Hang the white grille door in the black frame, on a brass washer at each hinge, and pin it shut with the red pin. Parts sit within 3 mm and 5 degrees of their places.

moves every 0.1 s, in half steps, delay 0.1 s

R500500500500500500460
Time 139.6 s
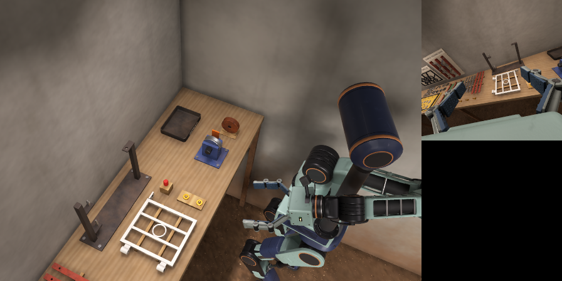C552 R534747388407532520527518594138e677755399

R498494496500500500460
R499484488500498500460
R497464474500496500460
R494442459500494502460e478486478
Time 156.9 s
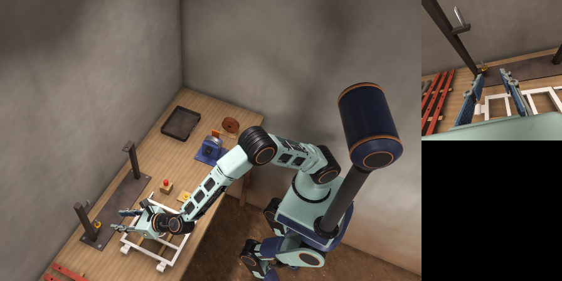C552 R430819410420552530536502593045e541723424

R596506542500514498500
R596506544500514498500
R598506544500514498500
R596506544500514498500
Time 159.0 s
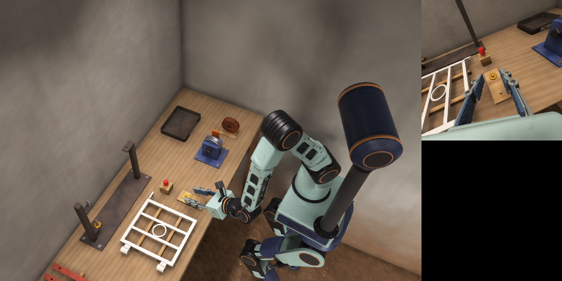C552 R492831442432553550560501580045e555709426

R480524514
R476528516
R478524514
R487516511
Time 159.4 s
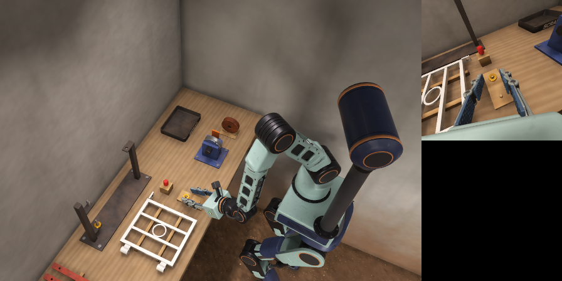C552 R488835444432553551560501580045e550713426

R491508505500500500500
R496506504
hold
R498502502
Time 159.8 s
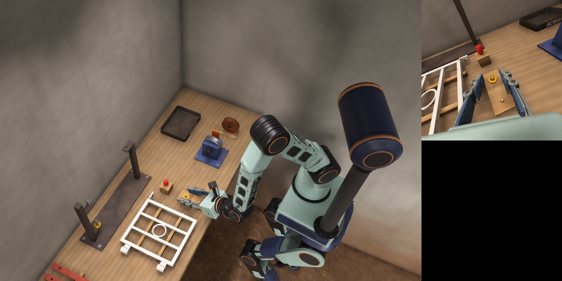C552 R486838446432553551560501580045e548715426

R498502502500500500470
hold
hold
hold
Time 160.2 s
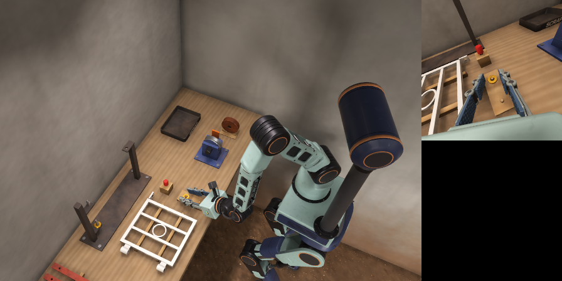C552 R486838446432553551561501580034e547715426

hold
hold
hold
hold
R500490498
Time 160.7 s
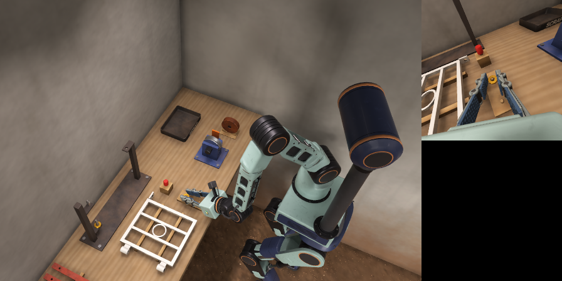C552 R486838446432553551561501580024e547715426

R500476498
R496450498
R488430495
R473422485500496500500
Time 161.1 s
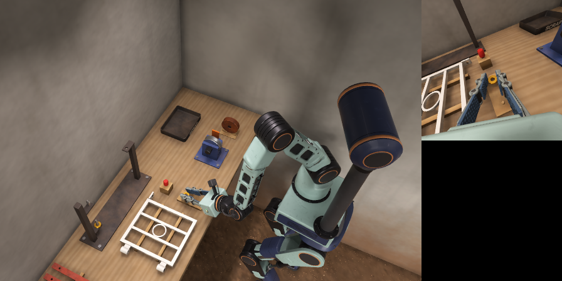C552 R486832446432553551560501580024e552711428

R457422473500494500500
R441432464502492500500
R430440456502490500500
R426444454500488502500
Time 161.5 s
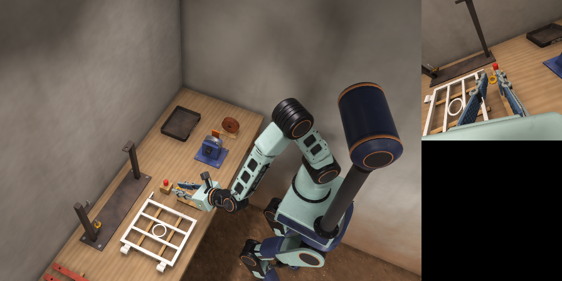C552 R475814439430553548556500583024e563703432

R426446454500488502500
R426446454500488502500
R424446454500488502500
R426446454500488502500
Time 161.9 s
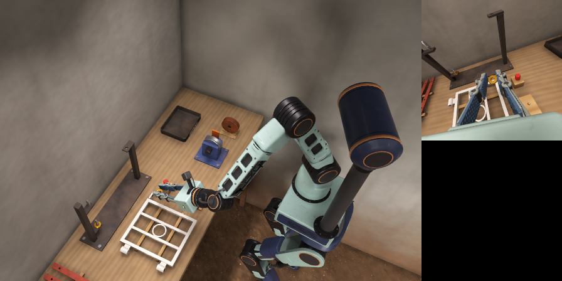C552 R461804430427553543550501586024e563703433

R426444454500488502500
R427444452500488500500
R426444454500488500500
R424446454500488502500
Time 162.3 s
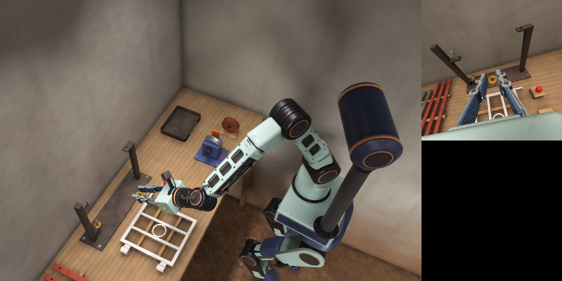C552 R445792421423553536543501590024e560705432

R422450458500488502500
R415458463500490502500
R410466472500492502500
R413480485500494502500
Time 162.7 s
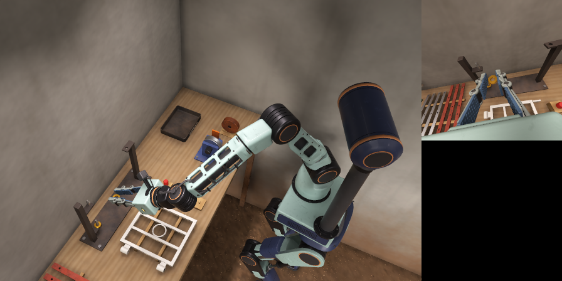C552 R428781411421553530536501593024e553710431

R422490494
R442498498500496502500
R462502500
R480502502
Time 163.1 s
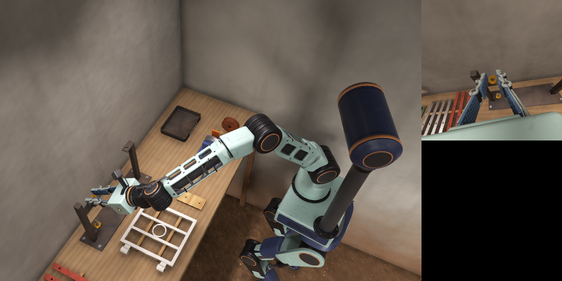C552 R411779409420553528534501594024e542719430

R490500503500500502500
R496500502
hold
hold
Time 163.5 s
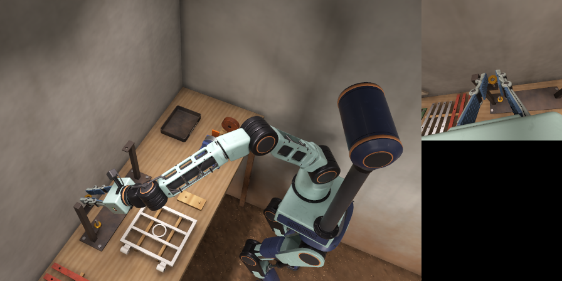C552 R408779410419553527533501594024e540721430

R496506498
R494512497500500502500
R492520497
R496524498
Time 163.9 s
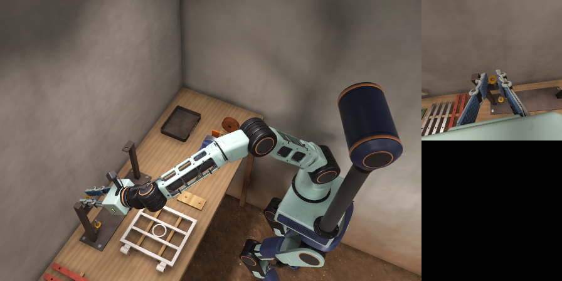C552 R407780409419552528533501594024e540722430

R498526498
R500530500
R500528500
R500524500
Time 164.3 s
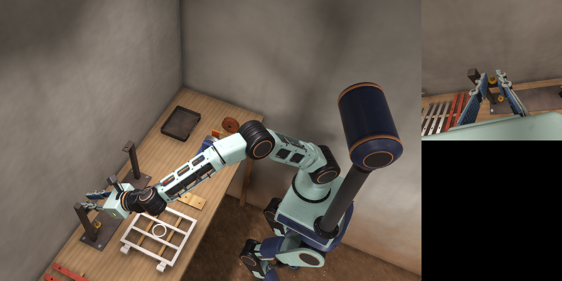C552 R407787409419552527533501594024e538724428

R500516500
R500510500
hold
hold
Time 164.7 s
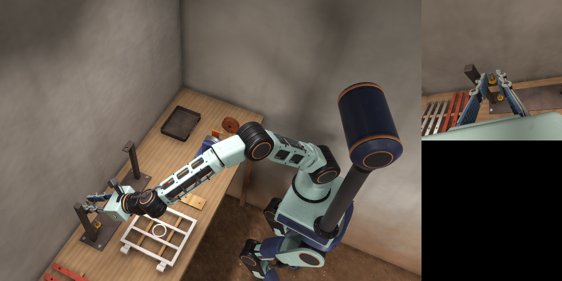C552 R407789409419552527533502594024e538725428

R500502500500500500510
R500502500500500500505
hold
hold
hold
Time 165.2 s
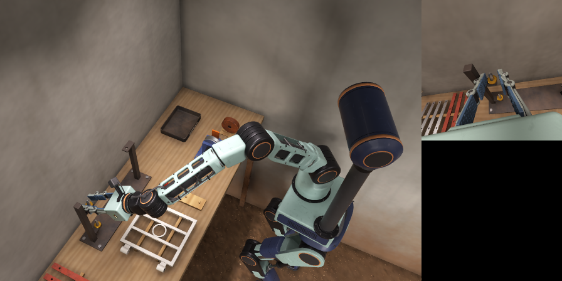C552 R407789409419552527533502594033e538725428

hold
hold
hold
R502500500
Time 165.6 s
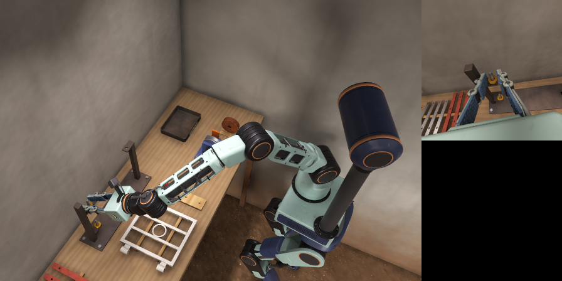C552 R407789409419552527533502594029e538725428

R510494497
R521488494
R541474490
R560468488498500498540
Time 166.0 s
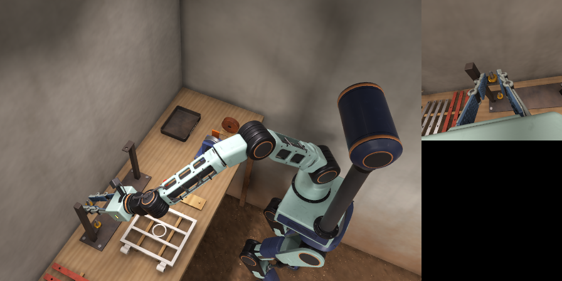C552 R409788408419552527533502594029e539723428

R565484491497502490540
R556510500494504481540
R545538511491504475540
R540556518489504471540
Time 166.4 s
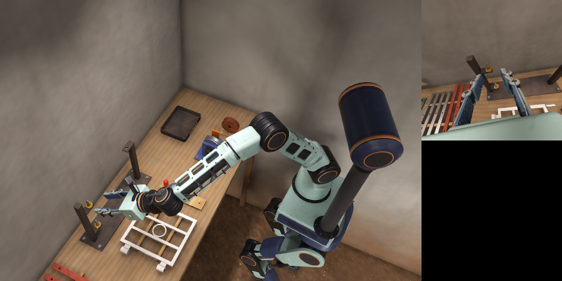C552 R422786407423558527534502594056e547715430

R540564522487506467534
R538568522488506465500
R538568524485506466500
R540568522485504466500
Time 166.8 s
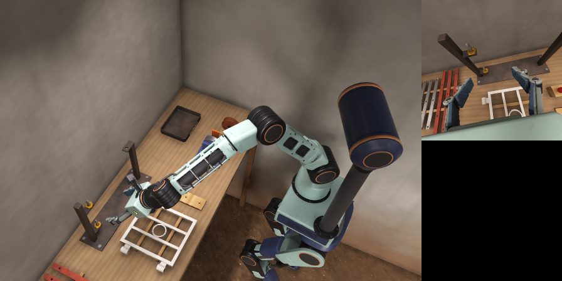C552 R431798411439576523538502593104e545715436

R544572521487504467500
R544576517487506468500
R545580509491504475500
R544576503494502481500
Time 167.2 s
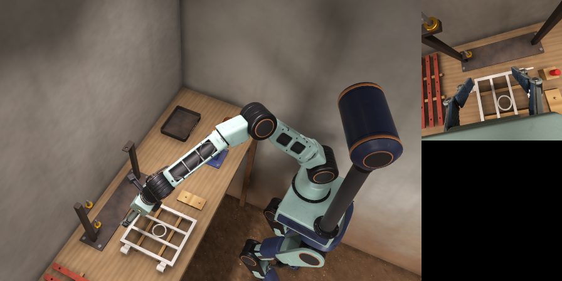C552 R440814415460590517541502591104e540719443

R535558496495502489500
R523538494
R513522495
R506512497
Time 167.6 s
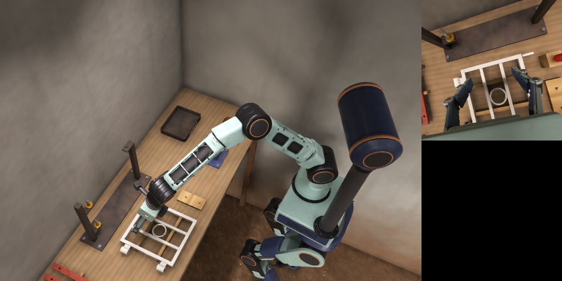C552 R447827415468594514543501590104e538722445

hold
R502502500
hold
hold
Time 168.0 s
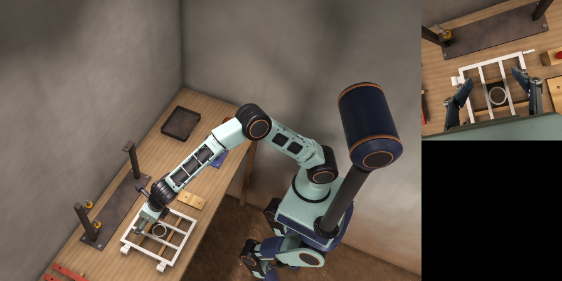C552 R448829415468594514543501590104e538722444

R494508501
R487520505
R479536508
R475542511
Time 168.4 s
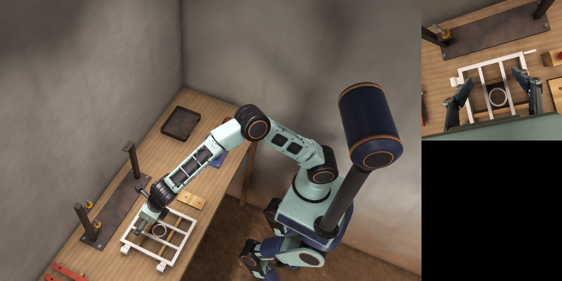C552 R447831415468594514543501590104e536723444

R479538510500500498500
R485526508
R491516505
R494510503
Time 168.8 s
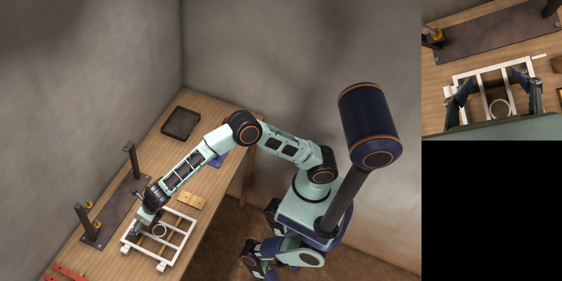C552 R442839417469594514543501590104e531730444

hold
hold
R500500500500500500490
R500500500500500500490
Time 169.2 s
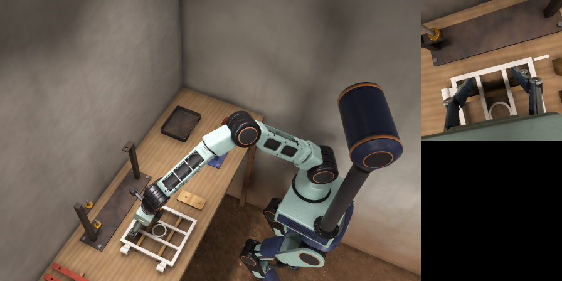C552 R442840417469594514543501590104e531731444

R500500500500500500490
R500500500500500500461
hold
hold
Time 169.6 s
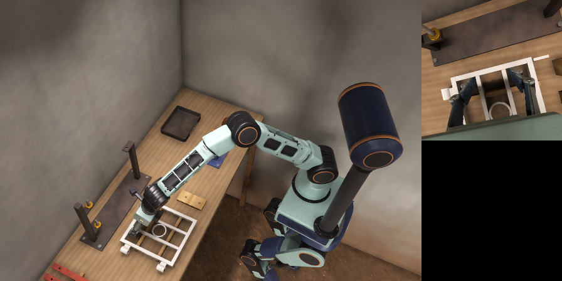C552 R442840417469594514543501590083e531731444

hold
hold
hold
hold
R498496500502500504500
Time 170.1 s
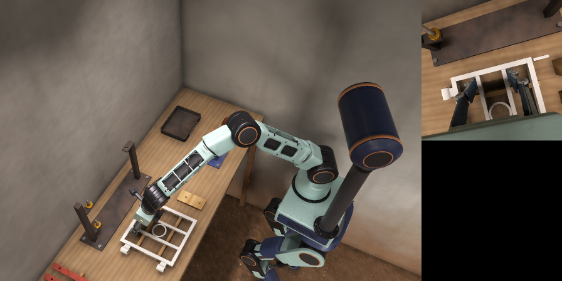C552 R442840417469594514543501590072e531731444

R496488502505500511500
R494472503510500519500
R491458505513500528500
R494450503515500530500
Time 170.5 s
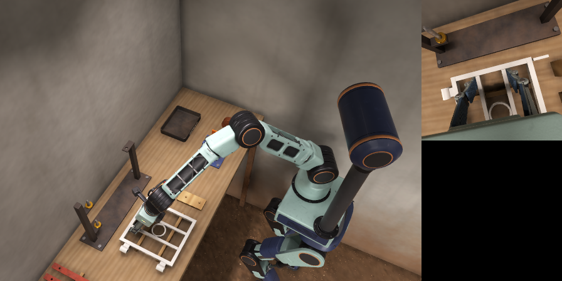C552 R441837418460590518543501590073e533727442

R496446502515500530500
R500440500515502532500e545464456
R502430500515502532500e545466458
R508420499517500532500e548466461
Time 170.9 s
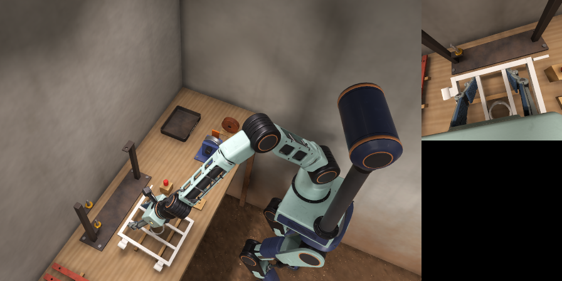C552 R441826417441576527543501590073e542719431

R517414496517502534500
R532416487515502534500
R546418479517500534500
R561424472517500534500
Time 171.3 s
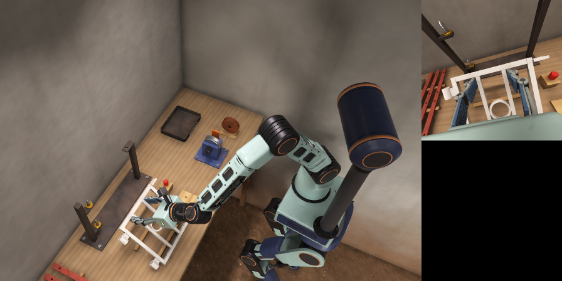C552 R447810415424555535542501591073e553712423

R567432471515502532500
R557436476513502530500
R540434482513502528500
R519426494513502526500
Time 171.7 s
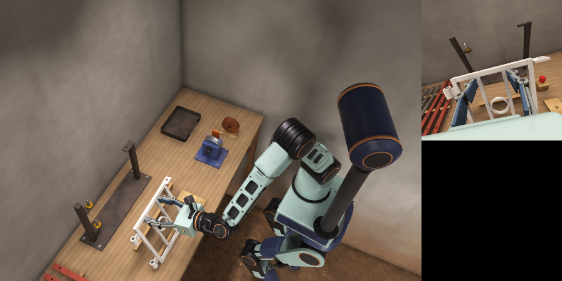C552 R459798409414532539542501591073e563707417

R500420504511502527500
R473426523509502525500
R450440537508502519500
R432454551507502513500
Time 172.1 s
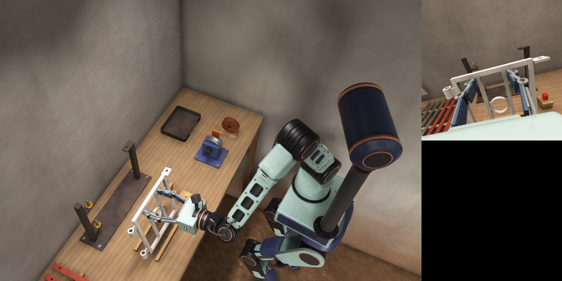C552 R457784411410513542542501591073e565707416

R421462558505500511500
R419468560503500508500
R421468558503500508500
R426470555501500506500
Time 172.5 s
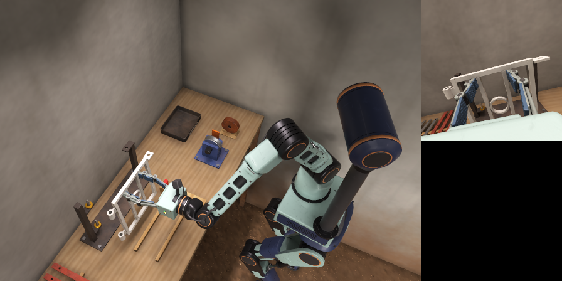C552 R439778423410505542543501590073e559710419

R434472549501500506500
R452476537
R469480523502500504500
R485484510
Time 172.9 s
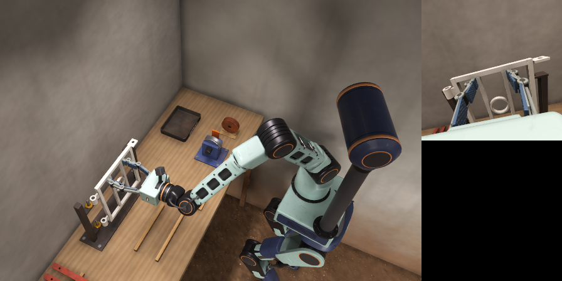C552 R426774432409501542542501591073e552713421

R493486507
hold
hold
hold
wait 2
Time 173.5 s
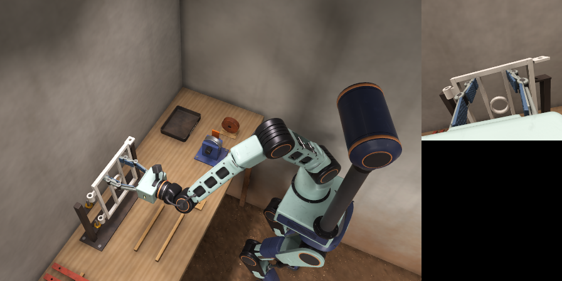C552 R424773434409501542542501591073e551714422

R504488500
R506488501
hold
hold
R502492498500500504500
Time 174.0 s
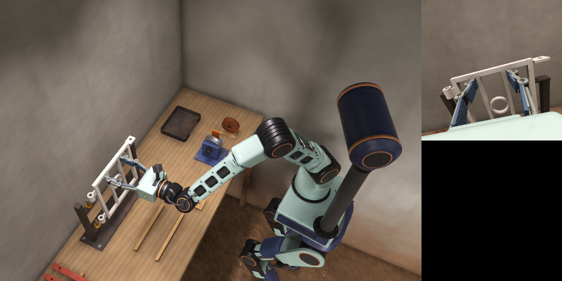C552 R425773434409501542542501591073e552713422

R502492500
R496494504
R487498509502500504500
R476502514501500506500
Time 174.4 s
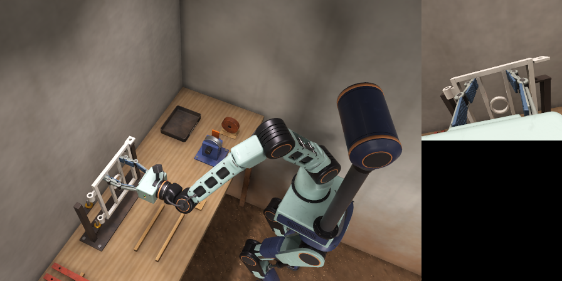C552 R424773434409500542542501591073e551714422

R472510515501500506500
R481514510
R494518503502498502500
R500518500
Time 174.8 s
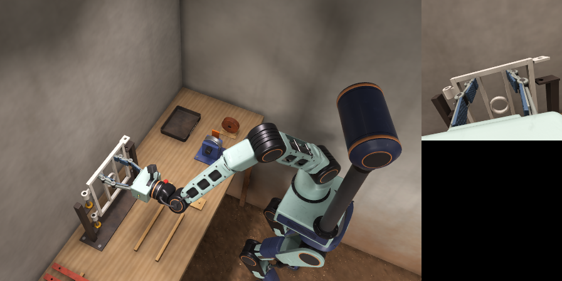C552 R419776437410496543543501590073e545719422

R502520502500500502500
R502520502
R502524498
R502518498
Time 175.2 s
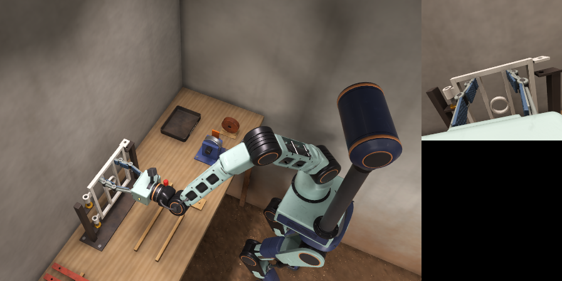C552 R419782437409496542542501591073e543722421

R504516500
R502510500
R502502500
R502498500500500500500
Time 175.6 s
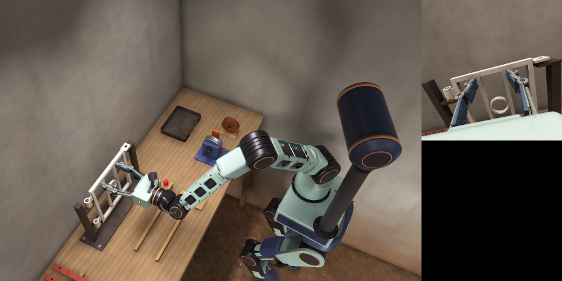C552 R418787437409496542542501591073e540725420

hold
hold
R502500500500500500510
R502500500500500500506
hold
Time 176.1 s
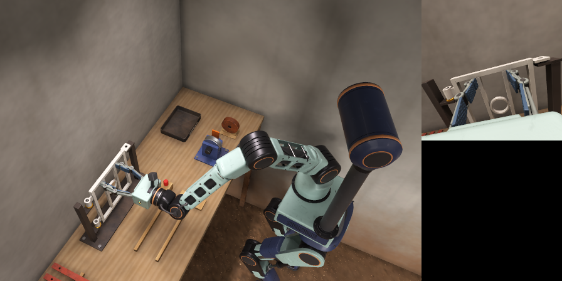C552 R418787437409496542542502591077e540725420

R502500500502500498495
R502500500
hold
hold
R500504498
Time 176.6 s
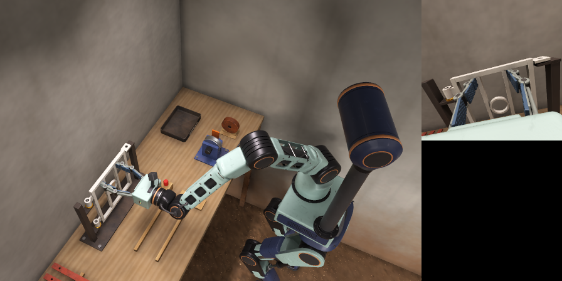C552 R419787437409496542542501591077e540725420

R506510497
R517512492500500500500
R536512486
R557514474
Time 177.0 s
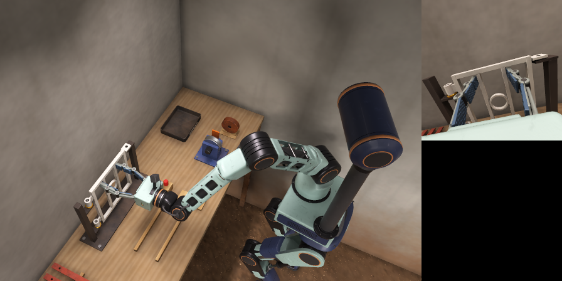C552 R422789435409496542542501591077e541725419

R575520472498502496465
R584526483495504491500
R589530497492506485500
R587536513486510476500
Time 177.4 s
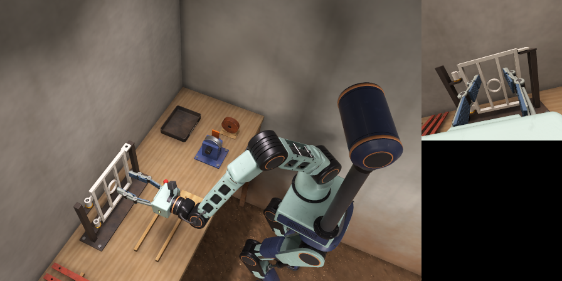C552 R438794431410501543543502590056e546721417

R582538527483512470500
R577540534483512470500
R575540536483512470500
R577540534481512468500
